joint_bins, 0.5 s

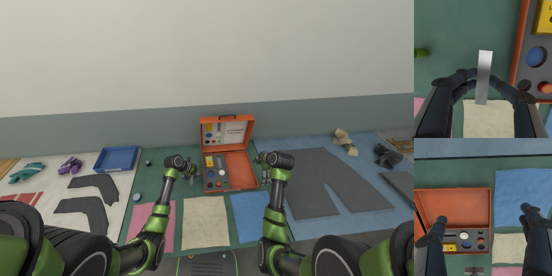R joints 12 2 119 15 -84 160, 508 -280 183, 0 0 -100, -98 -21 0, 126, tips 0 -75 146, 12 74 147, -12 74 147. L joints -5 2 101 38 -88 102, 508 117 83, 12 1 -99, 9 -100 0, 17, tips 0 17 145, 12 -17 146, -12 -17 146. Torso joints 716. Base. Camera 112 3 900, 67 3 -74, 4 -100 0

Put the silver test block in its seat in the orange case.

128 128 128 128 128 128 255 128 128 128 128 128 128 128 128 128 100 160 87 119 155 148 3 128 128 128 128 128 128 128 128 128 128 128 128 128
